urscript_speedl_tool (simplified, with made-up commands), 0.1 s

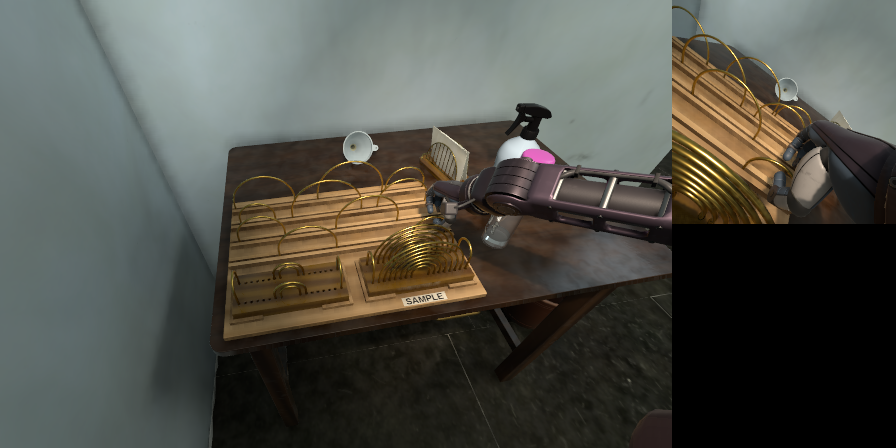R 188 435 437, -14 99 7, -18 -9 98, 9, tips 14 24 90, 15 54 92, 6 37 62, -9 34 55, -18 33 50. Base. Head -12 46. Camera 1246, 0 72 70, 100 0 0

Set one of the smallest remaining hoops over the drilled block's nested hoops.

speedl(in_tool([0.000, 0.000, 0.000, 0.00, 0.00, 0.00]), a=5)
rq_move(249)
set_thumb([0.000, 0.025, 0.000])
set_index([0.000, -0.025, 0.000])
set_middle([0.000, 0.000, 0.000])
set_ring([0.000, 0.000, 0.000])
set_little([0.000, 0.000, 0.000])
set_base([0.000, 0.000, 0.00])
set_head([0.00, 0.00])
